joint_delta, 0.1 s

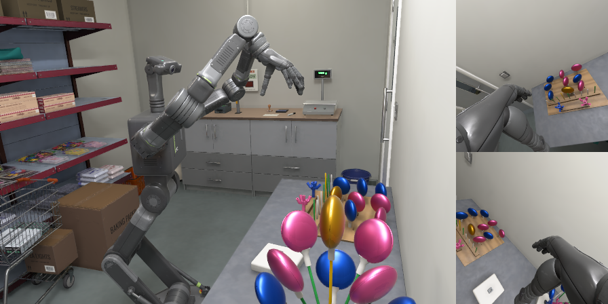R joints 126 41 -74 62 -98 102 -160, 518 -323 1409, 0 0 -100, 100 0 0, 96, tips 15 -12 123, 21 106 124, 4 106 125, -13 107 122, -28 104 102. L joints 112 26 -55 76 68 -112 41, 510 163 1374, 0 0 -100, -100 0 0, 96, tips 15 12 123, 21 -106 124, 4 -106 125, -13 -107 122, -28 -104 102. Torso joints 346. Base. Camera 496 -1485 1547, -13 95 -28, 99 12 -6

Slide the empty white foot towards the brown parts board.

R499499500499500499500500 L500499499498499501499500 B504503469
